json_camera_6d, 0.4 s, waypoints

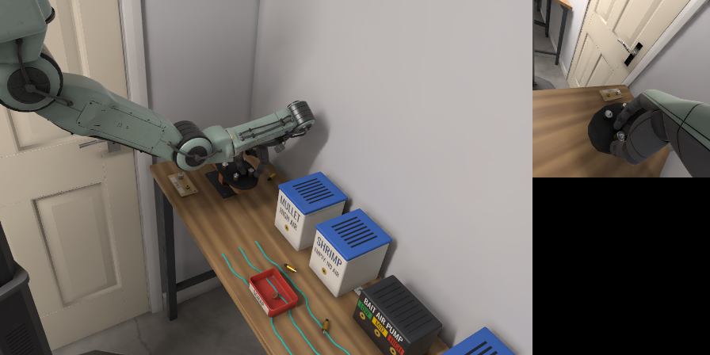R -48 -23 1472, -10 78 62, -90 -34 28, 22, tips 20 36 149, 31 77 150, 8 77 150, -14 48 80. Base. Camera 1014, 9 -78 -62
{"arm": {"position": [-0.048, -0.023, 1.472], "rotation": [-0.430, 0.526, -0.734, -0.898, -0.336, 0.284], "gripper": 0.022, "thumb": [0.020, 0.036, 0.149], "index": [0.031, 0.077, 0.150], "middle": [0.008, 0.077, 0.150], "ring": [-0.014, 0.048, 0.080]}, "base": [0.000, 0.000, 0.000]}

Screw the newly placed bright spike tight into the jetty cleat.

{"arm": {"position": [-0.048, -0.023, 1.472], "rotation": [-0.426, 0.529, -0.734, -0.900, -0.334, 0.282], "gripper": 0.014, "thumb": [0.020, 0.041, 0.149], "index": [0.031, 0.072, 0.150], "middle": [0.008, 0.072, 0.150], "ring": [-0.014, 0.048, 0.079]}, "base": [0.000, 0.000, 0.000]}
